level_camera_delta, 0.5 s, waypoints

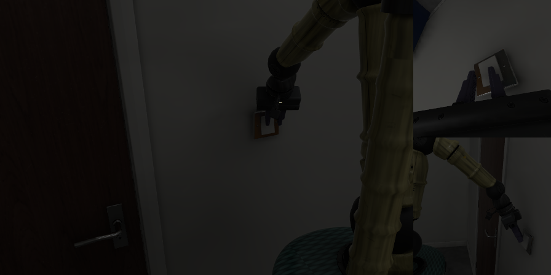R 175 369 928, 1 86 51, -100 -2 5, 23. Camera 1635, -2 41 91, 100 5 0

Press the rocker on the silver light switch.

R520504436496499500586
